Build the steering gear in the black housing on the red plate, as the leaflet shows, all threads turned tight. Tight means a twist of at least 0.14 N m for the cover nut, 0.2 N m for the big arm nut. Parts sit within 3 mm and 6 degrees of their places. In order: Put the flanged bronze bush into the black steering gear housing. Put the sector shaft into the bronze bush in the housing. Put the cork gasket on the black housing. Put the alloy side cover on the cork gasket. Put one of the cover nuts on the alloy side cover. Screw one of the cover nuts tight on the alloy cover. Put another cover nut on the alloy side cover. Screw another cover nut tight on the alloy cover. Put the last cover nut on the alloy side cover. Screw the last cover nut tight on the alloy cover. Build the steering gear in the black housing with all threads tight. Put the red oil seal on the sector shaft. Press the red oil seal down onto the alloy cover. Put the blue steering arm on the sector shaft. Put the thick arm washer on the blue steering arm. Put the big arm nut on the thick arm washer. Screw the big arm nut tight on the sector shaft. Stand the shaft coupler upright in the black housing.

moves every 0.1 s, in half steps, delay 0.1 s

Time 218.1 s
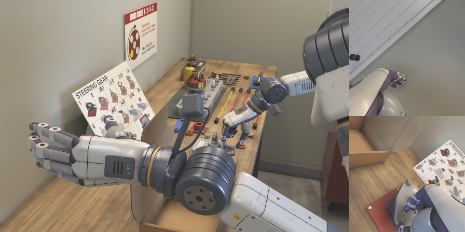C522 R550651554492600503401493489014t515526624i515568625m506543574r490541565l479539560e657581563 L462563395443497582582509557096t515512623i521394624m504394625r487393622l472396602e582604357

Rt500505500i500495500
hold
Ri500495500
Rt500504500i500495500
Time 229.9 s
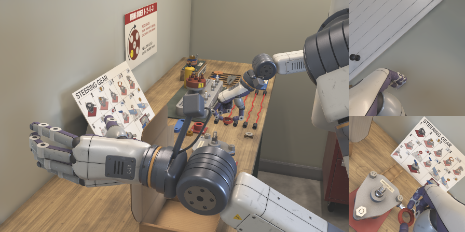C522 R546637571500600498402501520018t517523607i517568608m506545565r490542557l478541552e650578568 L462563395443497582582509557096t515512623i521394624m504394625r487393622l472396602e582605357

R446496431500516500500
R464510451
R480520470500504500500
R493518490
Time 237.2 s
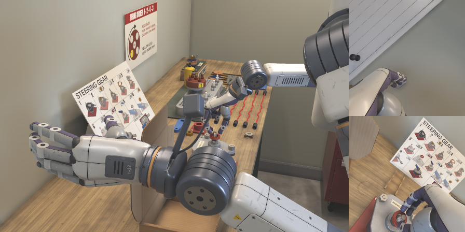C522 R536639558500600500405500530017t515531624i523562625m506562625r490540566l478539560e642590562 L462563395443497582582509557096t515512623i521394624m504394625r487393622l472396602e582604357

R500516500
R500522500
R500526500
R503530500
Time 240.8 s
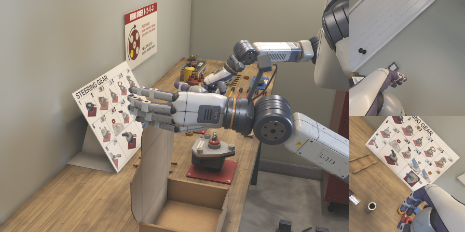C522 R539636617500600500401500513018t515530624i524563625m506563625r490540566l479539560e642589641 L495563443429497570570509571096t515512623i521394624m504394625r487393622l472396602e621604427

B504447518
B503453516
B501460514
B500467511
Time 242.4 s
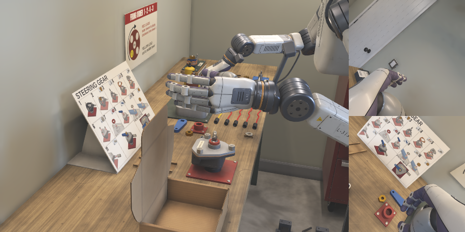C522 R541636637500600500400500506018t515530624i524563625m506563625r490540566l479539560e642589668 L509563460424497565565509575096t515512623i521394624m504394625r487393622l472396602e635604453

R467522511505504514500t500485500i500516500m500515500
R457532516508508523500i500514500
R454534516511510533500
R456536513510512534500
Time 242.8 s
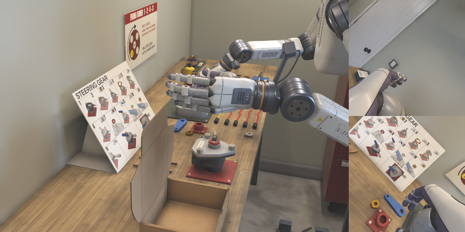C522 R533642640485599505402485511046t515516624i524578625m506578625r490540566l479539560e642595663 L509563461424497565565509575096t515512623i521394624m504394625r487393622l472396602e635604453

R457536511509512529500
R449542515504514518500
R442550519498514506500
R442548519493514490500
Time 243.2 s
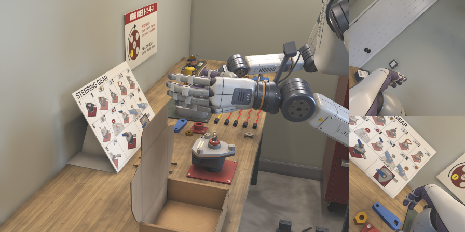C522 R522650643473596509406472519048t515515624i524578625m506578625r490540566l479539560e639604652 L509563460424497565565509575096t515512623i521394624m504394625r487393622l472396602e635604453

R448546517489514477500
R455544514487512471500
R462546512488510469500
R471544509490508476500
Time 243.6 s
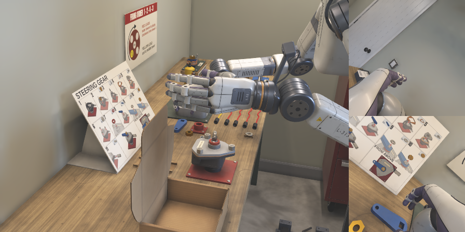C522 R513660646492600503405492529048t515515624i524578625m506578625r490540566l479539560e622604649 L509563461424497565565509575096t515512623i521394624m504394625r487393622l472396602e635604453

R481538506495506484500
R492524504
R497508500
R502502501500500500500
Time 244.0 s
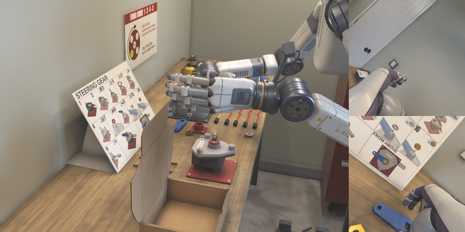C522 R511665646500600500405500531048t515515624i524578625m506578625r490540566l479539560e616604647 L509563461424497565565509575096t515512623i521394624m504394625r487393622l472396602e635604453

hold
hold
R499518502
R499536502
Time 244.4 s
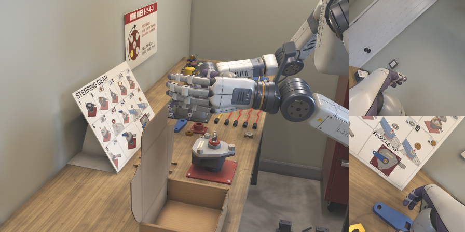C522 R511667646500600500405500531048t515515624i524578625m506578625r490540566l479539560e616604647 L509563461424497565565509575096t515512623i521394624m504394625r487393622l472396602e635604453

R500542500
R500534500
R501520498
hold
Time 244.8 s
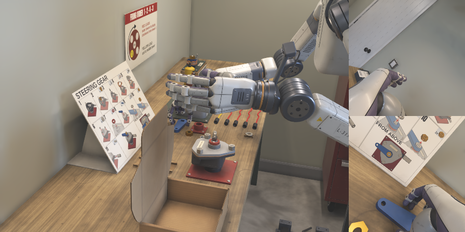C522 R511674647500600500405500531048t515515624i524578625m506578625r490540566l479539560e615605644 L509563461424497565565509575096t515512623i521394624m504394625r487393622l472396602e635604453

R500500500
Rt500506500i500495500m500496500
hold
Ri500495500m500496500
Rt500504500i500495500m500496500
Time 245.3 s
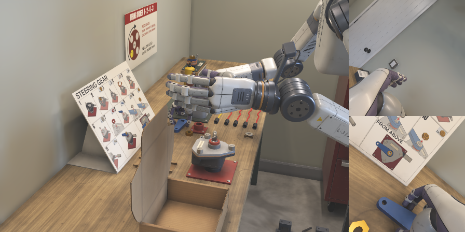C522 R511674646500600500405500531039t515520624i524574625m506575625r490540566l479539560e615605644 L509563461424497565565509575096t515512623i521394624m504394625r487393622l472396602e635604453

Rt500504500i500495500m500496500
Ri500495500m500496500
Rt500504500i500495500m500499500
Rt501504499i500498499m500498499r500500499
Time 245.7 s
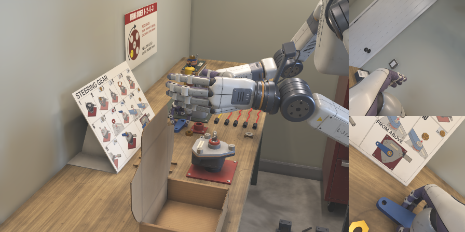C522 R511674647500600500405500531033t515523624i524569625m506571625r490540566l479539560e615605644 L509563461424497565565509575096t515512623i521394624m504394625r487393622l472396602e635604453

Rt501514496i499494498m500494498r500500497l500500498
Rt502523493i498490497m500490497
Rt502524492i498488497m500489496r500500497l501500497
Rt502524493i498487497m500488496r500500497
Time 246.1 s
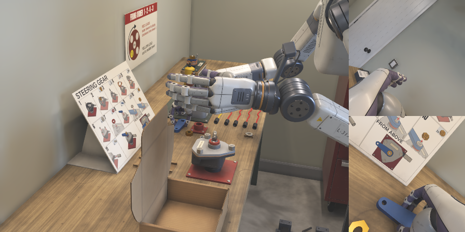C522 R511674647500600500405500531029t515525624i524569625m506570625r490540564l478539558e615605644 L509563461424497565565509575096t515512623i521394624m504394625r487393622l472396602e635604453

Rl501501498
Rr500500497l501500498
Ri499488497l500500498
Rr500501497l500500498
R501488498
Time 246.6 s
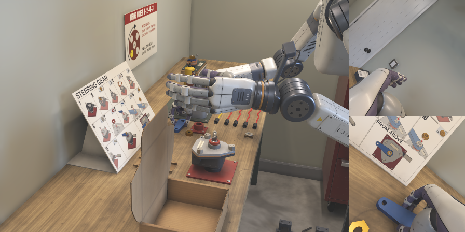C522 R511674647500600500405500531029t515525624i524568625m507570625r490540560l479540554e615605644 L509563461424497565565509575096t515512623i521394624m504394625r487393622l472396602e635604453

R501468498r500501497l500501498
R503444485
R508424461e514494515
R514418433r500501499l500501499e514500508
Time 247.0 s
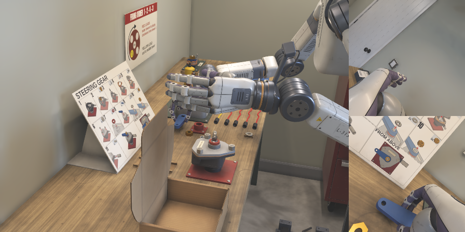C522 R512664643500600500405500531029t515525624i524568625m507570625r490541557l478541552e617605647 L509563461424497565565509575096t515512623i521394624m504394625r487393622l472396602e635604453

R519422415e511506495
R523434403
R522440398r500502499
R523448393
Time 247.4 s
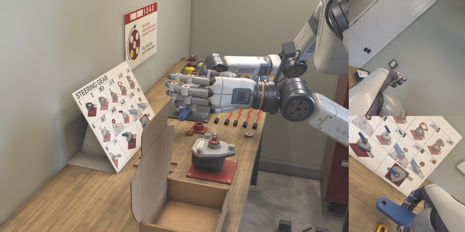C522 R516650624499600500405499531029t515525624i524568625m507570625r490542556l478542551e619607644 L509563461424497565565509575096t515512623i521394624m504394625r487393622l472396602e635604453

R523452393
R524456392
R525458390
R527462388e478516449
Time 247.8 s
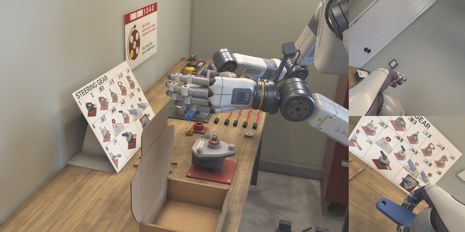C522 R522641602499600500405499531029t515525624i524568625m507570625r490543556l478542551e617611634 L509563461424497565565509575096t515512623i521394624m504394625r487393622l472396602e635604453

R525464390
R524466389
R525470387498498499500
R526476386
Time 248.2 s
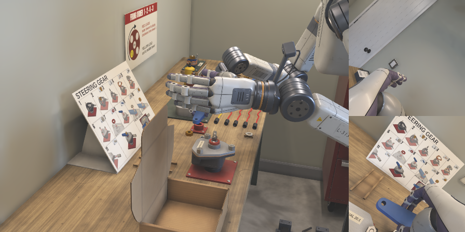C522 R527634580500600500405500531029t515525624i524568625m507570625r490543556l478542551e612614621 L509563461424497565565509575096t515512623i521394624m504394625r487393622l472396602e635604453

R526478383e477506426
R525486390e478502428
R522494398e483500435
R519508420e480496463
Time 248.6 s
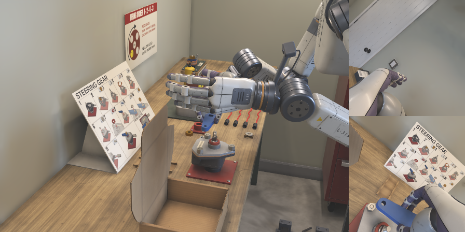C522 R532631557500600500405500531029t515525624i524568625m507570625r490543556l478542551e608615607 L509563460424497565565509575096t515512623i521394624m504394625r487393622l472396602e635604453

R512522449e483494490
R504524481
hold
R502502501
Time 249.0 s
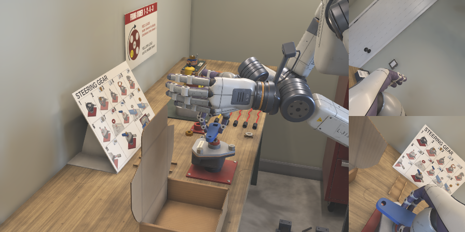C522 R534635550500600500405500531029t515525624i524568625m507570625r490543556l478542551e606614605 L509563461424497565565509575096t515512623i521394624m504394625r487393622l472396602e635604453

hold
hold
R500502500496502502500
R502508501493504503500
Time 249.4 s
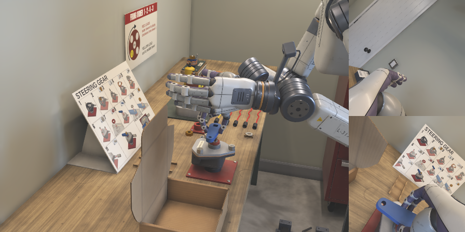C522 R534635550499600499405500531029t515525624i524568625m507570625r490543556l478542551e607615605 L509563460424497565565509575096t515512623i521394624m504394625r487393622l472396602e635604453

R502516501
R502520501t503524493
R500524500
R501528498
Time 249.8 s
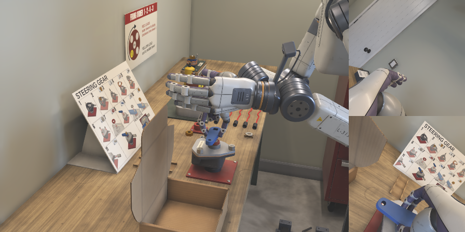C522 R534640551499600497405500532029t515525624i524568625m507570625r490543556l478542551e609615606 L509563461424497565565509575096t515512623i521394624m504394625r487393622l472396602e635604453

R501530498
R500528500
R502518501
hold
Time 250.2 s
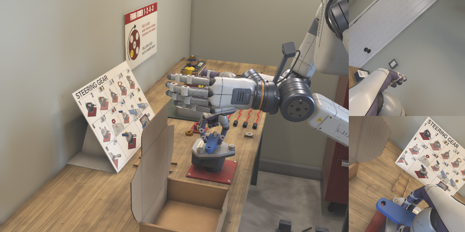C522 R534645550499600497405500532029t515525624i524568625m507570625r490543556l478542551e611616606 L509563461424497565565509575096t515512623i521394624m504394625r487393622l472396602e635604453

hold
hold
R500500500t502512497i499494498m499494498
Rt500501500i500499500m500499500
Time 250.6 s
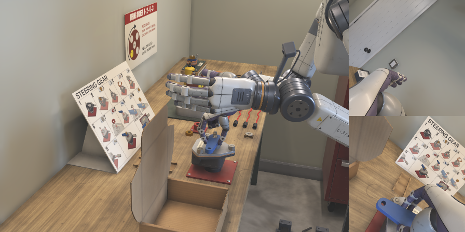C522 R534645550499600497405500532029t515525624i524568625m507570625r490543556l478542551e611616606 L509563461424497565565509575096t515512623i521394624m504394625r487393622l472396602e635604453

Rt500498500i500502500m500502500
Rt500496500i500504500m500504500
Rt500492500i500508500m500508500r500499502l500500501
Rr500497503l500499504
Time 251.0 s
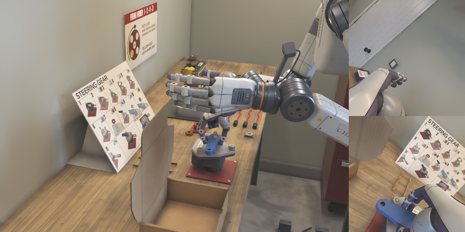C522 R534645550499600497405500532038t515520624i524573625m506575625r490543556l478542551e611616606 L509563461424497565565509575096t515512623i521394624m504394625r487393622l472396602e635604453

Rt500495500m500503500r500499505l500499503
Rt500499500r500499503l501498505
R500490500r500500502l501500503
R500472500r500501504l500500503
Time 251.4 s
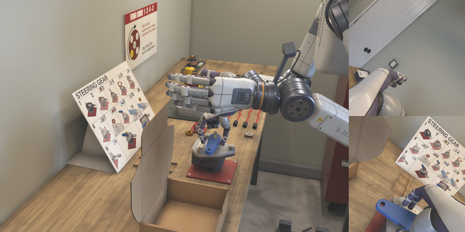C522 R534645550499600497405500532047t515516624i524577625m506578625r490541561l478540557e611616606 L509563461424497565565509575096t515512623i521394624m504394625r487393622l472396602e635604453

R498456499r500500504l500500502
R498448499e480492498
R500458500
R500478500r500499501l501500501
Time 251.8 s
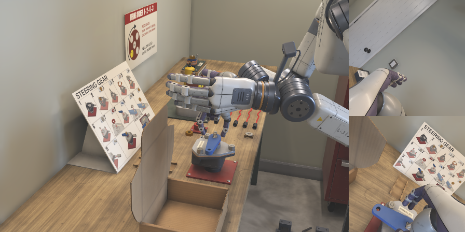C522 R534635550499600497405500532046t515516624i524577625m506578625r490541565l478540559e608615606 L509563460424497565565509575096t515512623i521394624m504394625r487393622l472396602e635604453

Rr500499501
Rl500499501
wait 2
Rt500497501i499504501m499495499
Rt500488501i497514501m499483489
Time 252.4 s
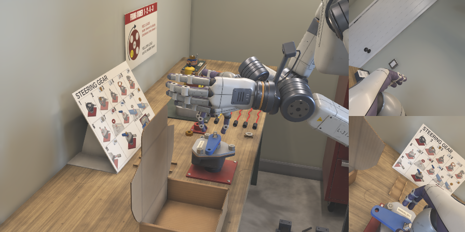C522 R534635550499600497405500532047t515516625i524578626m506577625r490540566l478539560e608615605 L509563461424497565565509575096t515512623i521394624m504394625r487393622l472396602e635604453

Rt500479500i495522500m499470471l501500500
Rt500476498i494520498m500474460
Rt500482498i494515497m501484462
Rm501494481
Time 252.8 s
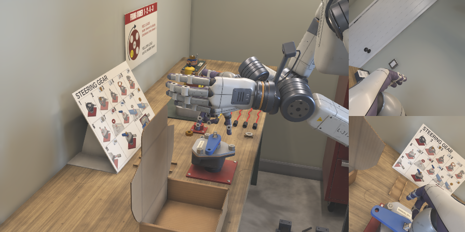C522 R534635550499600497405500532068t515491624i517602625m506545584r490540566l479539560e608615605 L509563461424497565565509575096t515512623i521394624m504394625r487393622l472396602e635604453

Rm500498493
Rm500500497
R502496501t500505502i499494502
R504476505500498503500t500515502i499488502
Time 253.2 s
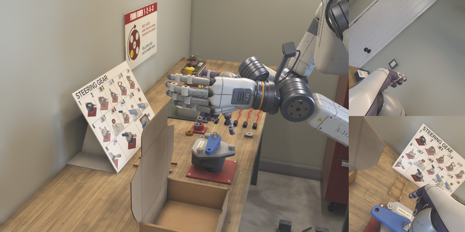C522 R534635550499600497405500532071t515488623i515605624m506544575r490540566l479539560e608615605 L509563461424497565565509575096t515512623i521394624m504394625r487393622l472396602e635604453

R507454510500494507500t500511501i500489501
R517446525499488512500t500511500i500489497
R526456539498484516500i500490492
R534476552500478520500i501486483e542502592
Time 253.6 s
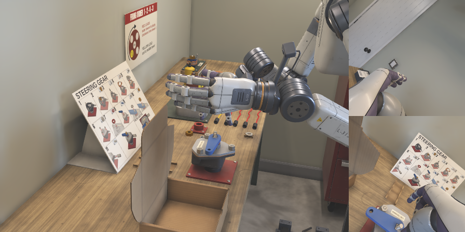C522 R537625555491600496404493525047t515504626i515588622m506544575r490540566l479539560e609615612 L509563460424497565565509575096t515512623i521394624m504394625r487393622l472396602e635604453

R539494558502472524500t500500497i501489485
R543508561504470525500t500505493i500497492
R541516559504470525500t501511485i500497497
R539524555504472525500t501511484
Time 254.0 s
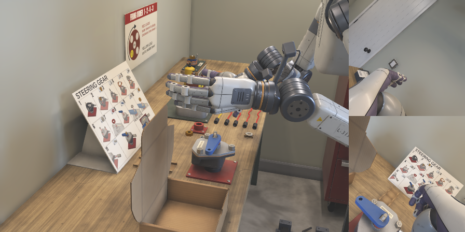C522 R544626567475597495403475505036t516510618i516578609m506544575r490540566l479539560e623612635 L509563461425497566565509575096t515512623i521394624m504394625r487393622l472396602e635604453

R539528555504472525500t500508492i500499499
R539532558508470523500t499504501i501493498m500500498r500500499l500501498e579438606
R540534561510468520500t500502498i500499500m500500499r500500501l500501500e569428599
R540540561511466515500t500503497i500496499m500500499r500500499l500500499e560422588
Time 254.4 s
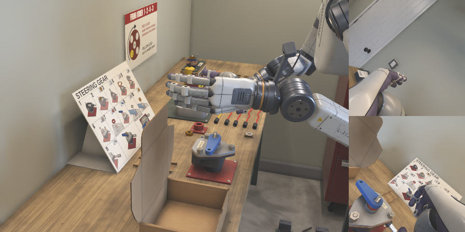C522 R552631579461592493410460484025t515518611i517572607m506544573r490540565l479540559e639601656 L509563461424497566565509575096t515512623i521394624m504394625r487393622l472396602e635604453

R540544564513464509500t501499496i500503501m500500501r500500501l500500501
R540546564515464503500t500497500i500501501
R540546564516464499500t500499499i499503501l500500501
R538546560515466493500
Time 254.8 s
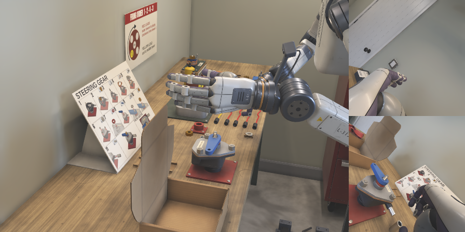C522 R560641592459591492419460458027t516517608i516574608m506544574r490540566l479539560e647585671 L509563461424497565565509575096t515512623i521394624m504394625r487393622l472396602e635604453

R533544556514468488500i500501500
R528542553515470483500
R527540552514470481500
R525538548512470477500
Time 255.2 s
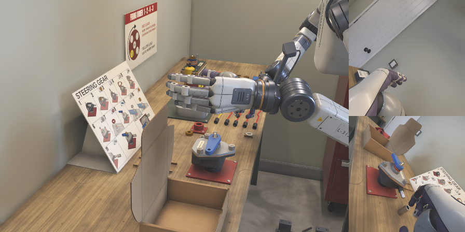C522 R567650603470595494427473437027t516518607i516575608m506544574r490540566l479539560e645572678 L509563461424497565565509575096t515512623i521394624m504394625r487393622l472396602e635604453

R524538545512472477500
R524536542511474478500
R525536540508474479500
R524538542505474479500
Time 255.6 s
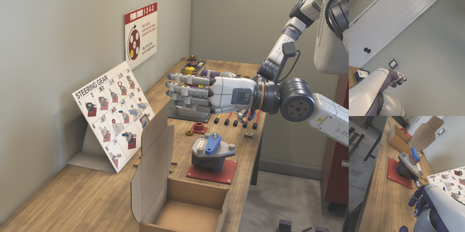C522 R572657612486599497438489422027t516518607i516575608m506544574r490540566l479539560e632560683 L509563461424497565565509575096t515512623i521394624m504394625r487393622l472396602e635604453

R526546549506476477500
R528546553507482480500
R526540549505488486500
R521528532
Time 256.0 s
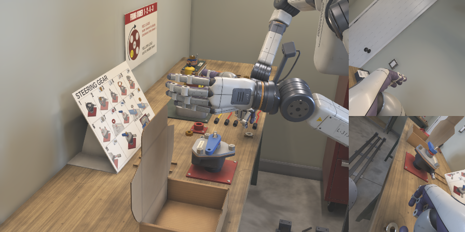C522 R578666622498600499448499415027t516518607i516575608m506544574r490540566l479539560e617551682 L508563461424497565565509575096t515512623i521394624m504394625r487393622l472396602e635604453

R512514514
hold
hold
hold
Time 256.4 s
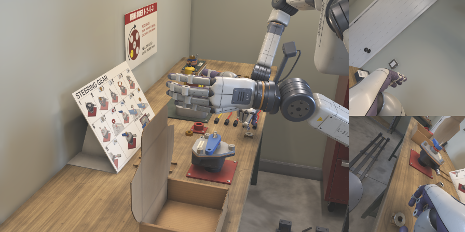C522 R579668624499600500449499414027t516518607i516575608m506544574r490540566l479539560e616552682 L509563461424497565565509575096t515512623i521394624m504394625r487393622l472396602e635604453

hold
hold
R500518500500500497500
R499534502
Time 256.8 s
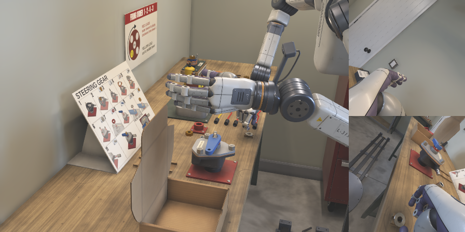C522 R579669624500600500449500414027t516518607i516575608m506544574r490540566l479539560e615552682 L509563461424497565565509575096t515512623i521394624m504394625r487393622l472396602e635604453

R497540500
R499534502
R500520500
hold
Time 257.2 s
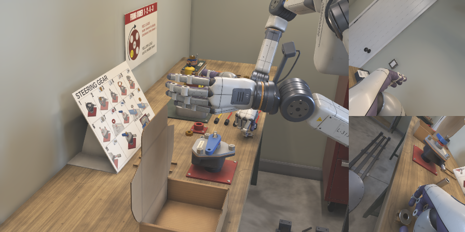C522 R579676624501600500449500414027t516518607i516575608m506544574r490540566l479539560e614558680 L509563461424497565565509575096t515512623i521394624m504394625r487393622l472396602e635604453

hold
Rt501505500i501495500
hold
Ri501495500
